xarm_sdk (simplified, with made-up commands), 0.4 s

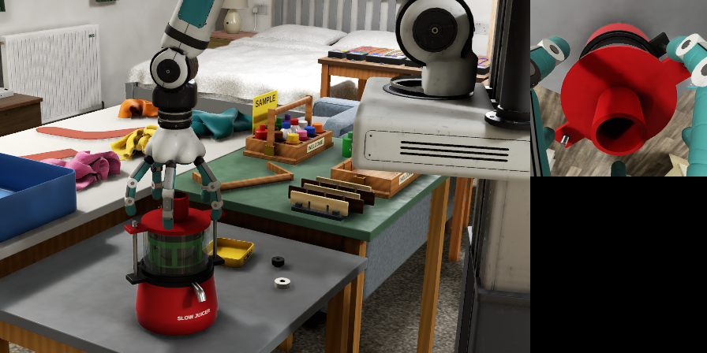R 487 7 225, 0 0 -100, -69 73 0, 140, tips 0 -78 146, 74 -24 147, 46 63 147, -46 63 147, -74 -24 146. Base. Camera 100 1291 712, 16 -94 -31, -98 -18 3
arm.set_servo_cartesian([487.0, 6.7, 225.2, -179.9, -0.1, -136.8])
arm.set_gripper_position(751)
arm.move_thumb(0.0, -78.0, 146.3)
arm.move_index(73.9, -24.3, 147.0)
arm.move_middle(45.9, 63.2, 146.9)
arm.move_ring(-45.8, 62.7, 147.1)
arm.move_little(-74.5, -24.4, 146.5)
base.move(0.0, 0.0, 0.0)

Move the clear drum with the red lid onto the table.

arm.set_servo_cartesian([486.6, 7.0, 180.0, -179.8, 0.1, -136.8])
arm.set_gripper_position(753)
arm.move_thumb(0.0, -78.1, 146.2)
arm.move_index(74.2, -24.5, 146.9)
arm.move_middle(45.9, 63.1, 146.8)
arm.move_ring(-45.6, 62.5, 147.0)
arm.move_little(-73.8, -23.7, 147.3)
